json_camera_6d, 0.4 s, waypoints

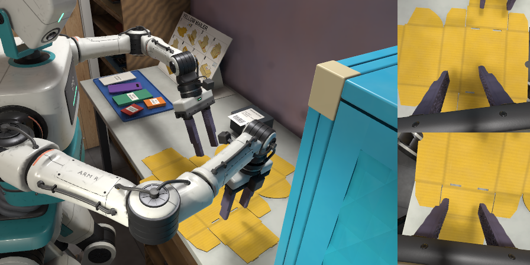R 94 200 968, -14 74 66, 78 -33 53, 60. L 24 45 1103, 27 92 28, -62 39 -68, 60. Base. Camera 780, 2 -83 -56
{"right": {"position": [0.094, 0.200, 0.968], "rotation": [-0.604, -0.593, 0.532, 0.785, -0.327, 0.527], "gripper": 0.060}, "left": {"position": [0.024, 0.045, 1.103], "rotation": [0.734, -0.005, -0.679, -0.625, 0.386, -0.679], "gripper": 0.060}, "base": [0.000, 0.000, 0.000]}

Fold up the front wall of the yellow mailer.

{"right": {"position": [0.101, 0.238, 0.999], "rotation": [-0.605, -0.589, 0.536, 0.786, -0.333, 0.522], "gripper": 0.060}, "left": {"position": [0.034, 0.101, 1.157], "rotation": [0.552, -0.019, -0.834, -0.782, 0.334, -0.526], "gripper": 0.060}, "base": [0.000, 0.000, 0.000]}
